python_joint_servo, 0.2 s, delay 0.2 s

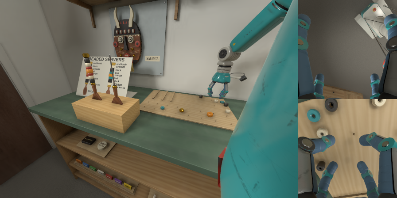R joints 37 112 -92 84 -50 44 91, 195 -722 876, 0 2 -100, 62 79 1, 53, tips 0 -33 123, 33 0 124, 0 33 124, -33 0 123. L joints 112 49 -67 78 -66 111 -30, 454 160 1274, 0 0 -100, 0 -100 0, 126, tips 0 73 123, 73 0 123, 0 -73 123, -73 0 123. Torso joints 478. Base. Head -49 26. Camera 137 -69 1103, 59 -68 -44, -75 -66 0
right.servo_j([0.645, 1.948, -1.607, 1.470, -0.875, 0.768, 1.586])
right.gripper.move(0.053)
right.move_thumb(0.000, -0.033, 0.123)
right.move_index(0.033, 0.000, 0.124)
right.move_middle(0.000, 0.033, 0.124)
right.move_ring(-0.033, 0.000, 0.123)
left.servo_j([1.961, 0.859, -1.177, 1.367, -1.143, 1.942, -0.528])
left.gripper.move(0.126)
left.move_thumb(0.000, 0.073, 0.123)
left.move_index(0.073, 0.000, 0.123)
left.move_middle(0.000, -0.073, 0.123)
left.move_ring(-0.073, 0.000, 0.123)
torso.move(0.478)
base.move(0.000, 0.000, 0.000)
head.move(-0.849, 0.451)

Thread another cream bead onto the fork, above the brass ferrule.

right.servo_j([0.604, 1.903, -1.644, 1.373, -0.776, 0.740, 1.621])
right.move_index(0.032, 0.000, 0.123)
right.move_middle(0.000, 0.032, 0.123)
